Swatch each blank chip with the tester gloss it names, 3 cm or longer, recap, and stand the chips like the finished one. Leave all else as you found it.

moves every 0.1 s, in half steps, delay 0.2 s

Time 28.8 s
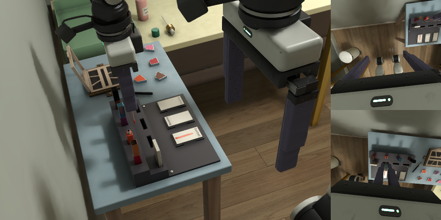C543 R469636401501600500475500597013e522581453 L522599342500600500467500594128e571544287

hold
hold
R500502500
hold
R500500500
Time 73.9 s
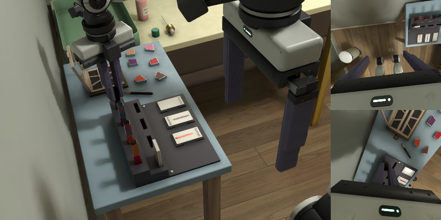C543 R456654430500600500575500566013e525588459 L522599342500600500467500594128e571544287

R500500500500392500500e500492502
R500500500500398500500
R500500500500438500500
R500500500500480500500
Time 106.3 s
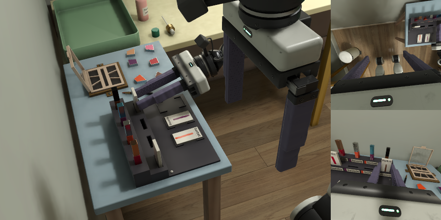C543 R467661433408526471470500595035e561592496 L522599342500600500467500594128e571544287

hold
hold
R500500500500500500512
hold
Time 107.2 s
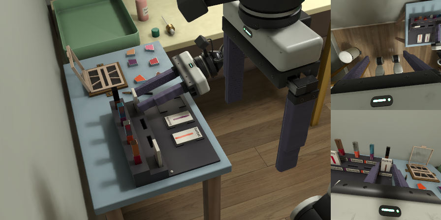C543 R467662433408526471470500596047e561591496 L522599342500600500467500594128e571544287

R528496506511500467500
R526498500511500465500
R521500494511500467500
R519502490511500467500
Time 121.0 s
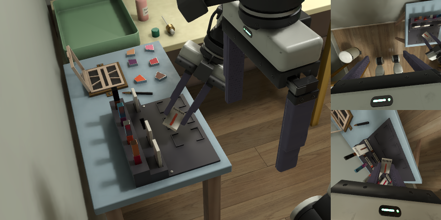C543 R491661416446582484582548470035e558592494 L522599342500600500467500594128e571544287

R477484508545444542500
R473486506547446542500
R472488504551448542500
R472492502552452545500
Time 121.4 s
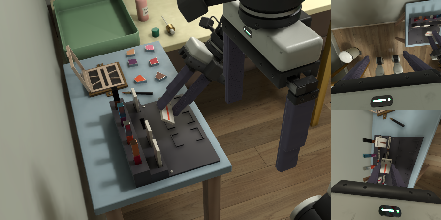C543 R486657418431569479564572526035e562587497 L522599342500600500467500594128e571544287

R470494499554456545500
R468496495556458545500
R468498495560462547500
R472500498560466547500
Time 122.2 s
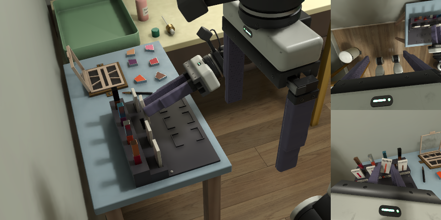C543 R473655418410535473481525595035e561594496 L522599342500600500467500594128e571544287

R498500500507498507500
hold
R500500500500500500500
hold
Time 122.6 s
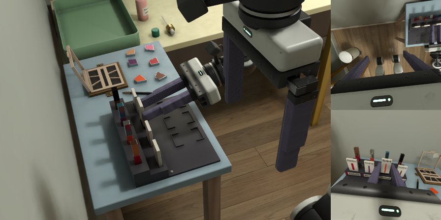C543 R472656418408526471470500596035e560597494 L522599342500600500467500594128e571544287

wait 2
R500502500
R500506500500500498500
R500516500
R500522500
R500520500
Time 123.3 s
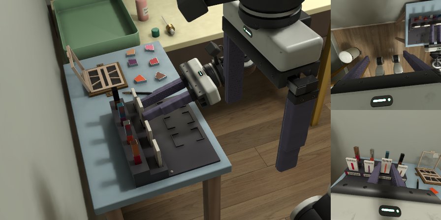C543 R472657418408526471470500596035e560597494 L522599342500600500467500594128e571544287

R500514500
hold
hold
hold
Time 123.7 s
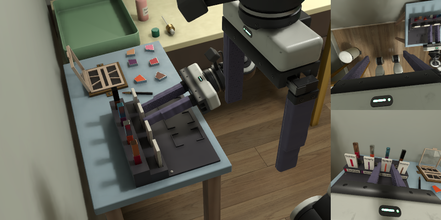C543 R472661418408526471470500596035e559600493 L522599342500600500467500594128e571544287

R500500500500500500517
hold
hold
hold
hold
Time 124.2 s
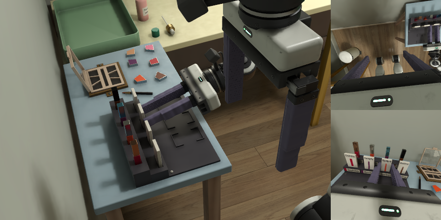C543 R472661418408527471470500596045e559600493 L522599342500600500467500594128e571544287

hold
R506500503503500494500
R515498507506500482500
R523492508508500473500
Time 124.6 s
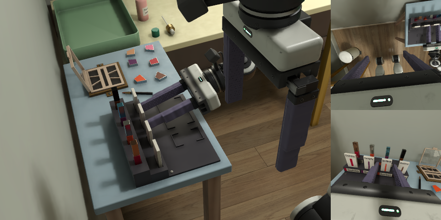C543 R472662418408527472470500596052e559600493 L522599342500600500467500594128e571544287

R525488508511500471500
R523480508511500469500
R519468508509500469500
R518458506509500469500
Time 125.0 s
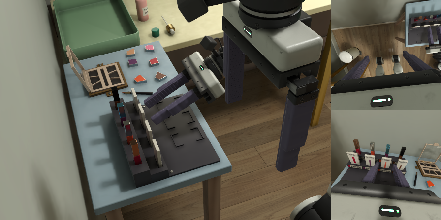C543 R477659420415547474471499596052e561592496 L522599342500600500467500594128e571544287

R518458506511500467500
R520462504509500469500
R518468502508500473500
R514476501506498480500
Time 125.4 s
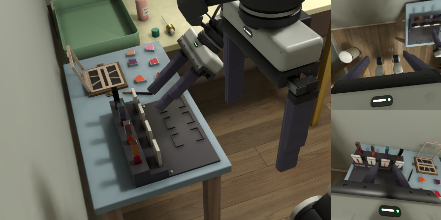C543 R480651421427565478471499596052e564583498 L522599342500600500467500594128e571544287

R506490501503498490500
R502498502500500496500
R500500500
hold
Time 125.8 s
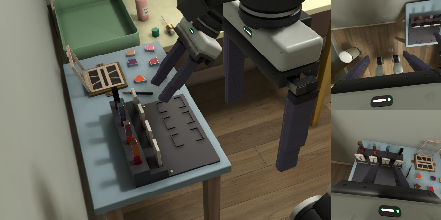C543 R483646422438576480470500595052e564582498 L522599342500600500467500594128e571544287

hold
hold
hold
hold
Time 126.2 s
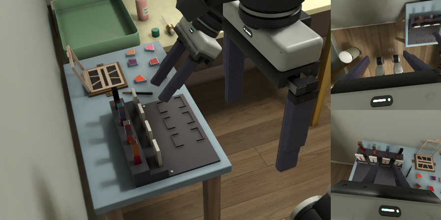C543 R483646422438576480470500595052e564582498 L522599342500600500467500594128e571544287

hold
hold
hold
hold
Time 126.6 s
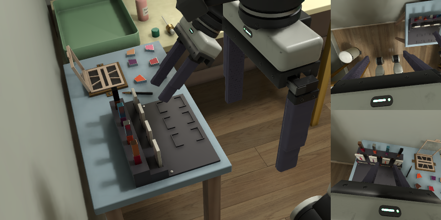C543 R483646422438576480470500595052e564582498 L522599342500600500467500594128e571544287

done
